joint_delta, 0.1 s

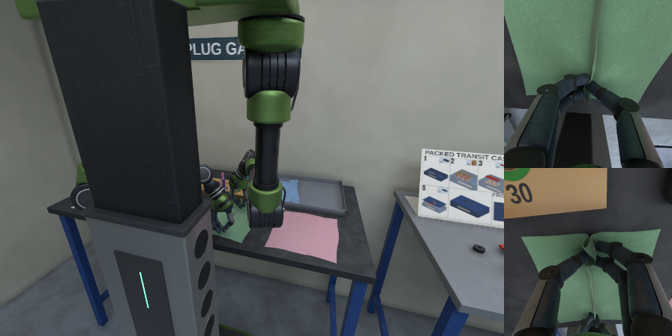R joints -21 -4 106 36 -86 114, 409 -26 7, 0 -2 -100, 0 -100 2, 0, tips 0 -3 144, 12 19 146, -12 10 146. L joints -53 -25 123 25 -66 139, 214 -22 7, 0 1 -100, 0 -100 -1, 0, tips 0 6 145, 12 -6 147, -12 -8 146. Torso joints 695. Base. Camera -486 -344 577, 89 26 -38, 28 -96 1

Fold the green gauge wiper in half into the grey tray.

R500500507500495504499t500505498i500500500m500494498 L499500505499496503501t500494498i500505498m500505498 B500500500
